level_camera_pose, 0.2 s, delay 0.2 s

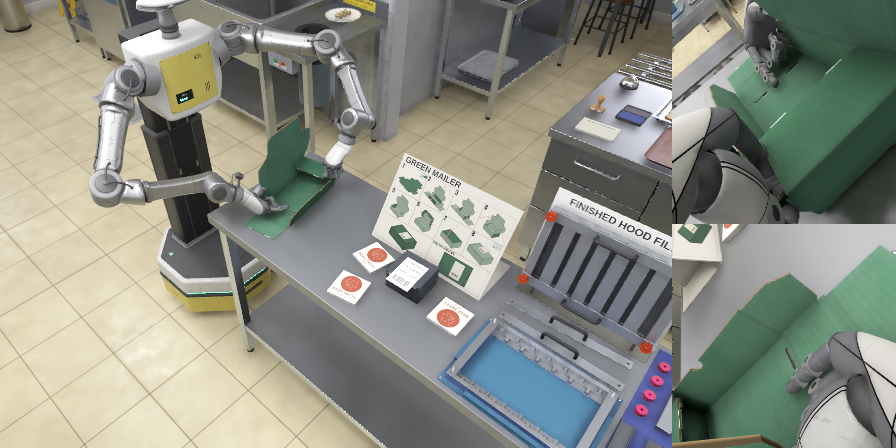R -214 1199 1448, 60 20 77, 52 64 -57, 59, tips 10 0 134, 16 103 135, 7 47 80, -11 44 72. L -10 1198 1542, 8 99 7, 68 -11 72, 0, tips 18 -40 124, 20 -54 121, 8 -47 66, -12 -47 60. Base. Camera 1245, 0 68 73, 100 1 0
R447800612560520577552564443059t500500500i500500500m500500500r500500500 L498800636508599507568489572000t500500500i500500500m500500500r500500500 B500500500

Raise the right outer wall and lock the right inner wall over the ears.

R447805612560520577548569445065t501507501i487525489r500501501 L498806636502600504571496570000t502482490i502509494m499498501
